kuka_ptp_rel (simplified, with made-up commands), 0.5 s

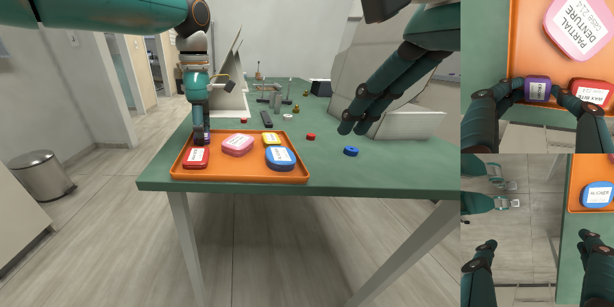R joints 72 62 -50 131 90 -100 83, 337 -169 116, 0 0 -100, 100 -1 0, 126, tips 0 -75 145, 12 74 147, -12 74 147. L joints 85 26 -64 57 76 -88 51, 578 71 21, 0 0 -100, -100 -8 0, 41, tips 0 29 145, 12 -28 147, -12 -28 147. Torso joints 476. Base. Head 0 32. Camera 198 0 201, 85 0 -52, 0 -100 0

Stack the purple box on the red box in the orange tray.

R: PTP_REL {A1 -0.02, A2 0.01, A3 0.00, A4 0.05, A5 0.00, A6 0.01, A7 0.04}
L: PTP_REL {A1 1.24, A2 0.97, A3 0.94, A4 1.49, A5 0.67, A6 -2.01, A7 0.73}
L: GRIP(22.1)
L: SET_thumb({thumb_x 0.0, thumb_y -10.5, thumb_z -3.2})
L: SET_index({index_x 0.0, index_y 7.9, index_z -2.3})
L: SET_middle({middle_x 0.0, middle_y 8.0, middle_z -2.3})
